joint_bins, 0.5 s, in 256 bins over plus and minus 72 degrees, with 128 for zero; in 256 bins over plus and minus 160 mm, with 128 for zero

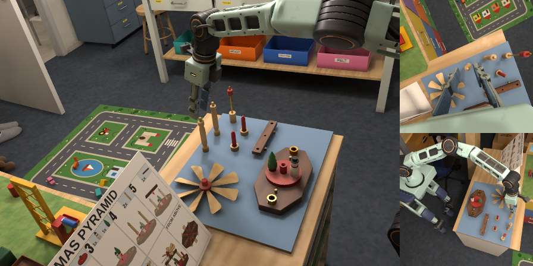R joints -27 67 -51 54 -129 -62 -13, 757 77 182, 25 0 -97, -2 -100 -1, 40. Torso joints 338. Camera 165 797 788, 52 -61 -60, -82 -55 -14

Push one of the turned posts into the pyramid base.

129 129 128 127 128 128 128 74 128
